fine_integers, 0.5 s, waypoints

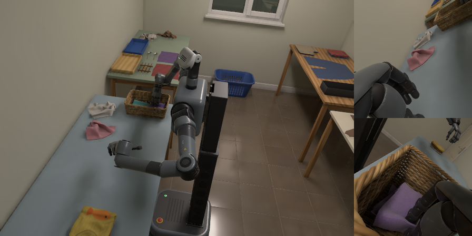R 330 -521 843, 1 12 -99, 1 99 12, 7, tips 15 30 124, 24 53 126, 6 55 125, -13 54 121. L 393 277 985, 12 -14 -98, -63 76 -19, 27, tips 17 -25 124, 25 -68 125, 6 -69 125, -15 -69 121. Base. Camera -18 1423 2098, 7 -82 -57, -98 -15 9
33019,-52150,84296,117,31235,1940,740,1546,2994,12386,2396,5272,12550,560,5497,12459,-1318,5387,12109,39253,27655,98495,-10394,28829,-2684,2711,1693,-2507,12366,2547,-6838,12452,560,-6898,12480,-1454,-6892,12106,0,0,0

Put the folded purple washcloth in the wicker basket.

33049,-51613,84176,117,31251,1937,3866,1658,2043,12378,2610,7283,12526,560,7747,12389,-1520,7241,12101,39279,27641,98494,-10394,28832,-2678,2689,1678,-2476,12367,2566,-6838,12441,560,-6888,12496,-1410,-6901,12102,-11,0,0
